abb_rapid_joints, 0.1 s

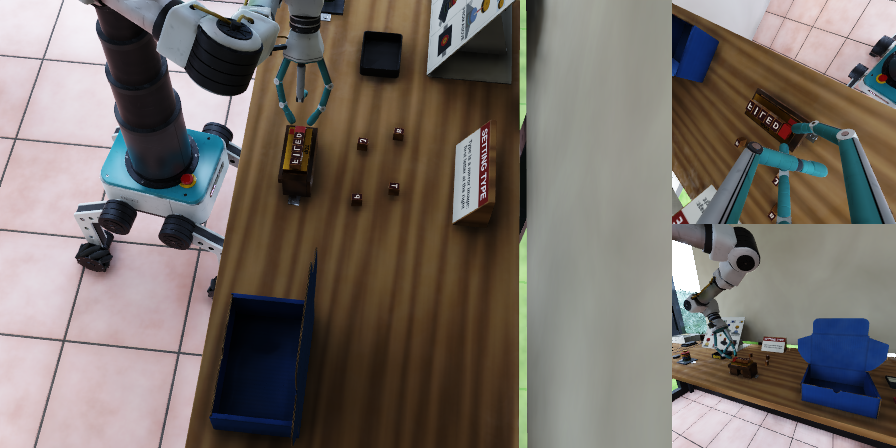R joints 86 24 -120 120 71 -91 2, 438 -134 106, 7 -43 -90, -14 89 -44, 50, tips 0 53 155, 17 10 199, -18 10 200. Torso joints 479. Base. Camera 761 -1141 1568, -11 47 -87, 97 26 2
MoveAbsJ [86.4,24.4,-120.0,120.0,70.6,-91.3,1.7], vmax, fine, tool0;
g_MoveTo 49.5;
Set_thumb [0.0,53.1,155.2];
Set_index [17.4,9.8,199.4];
Set_middle [-17.6,10.2,199.9];
Set_torso [479.3];
Set_base [0.0,0.0,0.0];

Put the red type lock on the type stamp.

MoveAbsJ [86.2,23.3,-120.4,119.4,70.8,-92.4,2.4], vmax, fine, tool0;
g_MoveTo 49.4;
Set_thumb [0.0,53.5,154.0];
Set_index [17.1,9.5,199.4];
Set_middle [-17.5,10.2,199.9];
